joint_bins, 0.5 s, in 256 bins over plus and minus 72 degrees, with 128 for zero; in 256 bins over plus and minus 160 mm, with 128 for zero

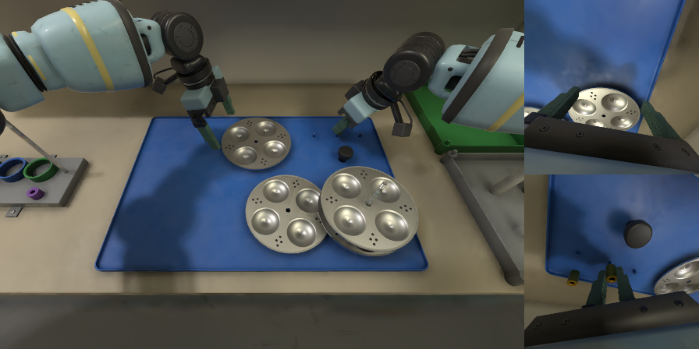R joints 115 43 -93 93 83 -64 11, 607 -195 43, 28 23 -93, -64 77 0, 18. L joints 121 23 -100 71 107 -74 -57, 601 95 49, -5 -25 -97, 98 -21 0, 110. Torso joints 389. Base. Head 0 56. Camera 192 0 441, 56 0 -83, 0 -100 0

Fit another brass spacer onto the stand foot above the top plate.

135 145 134 159 139 118 114 23 127 128 128 127 128 128 128 255 130 128 128 128 128 128
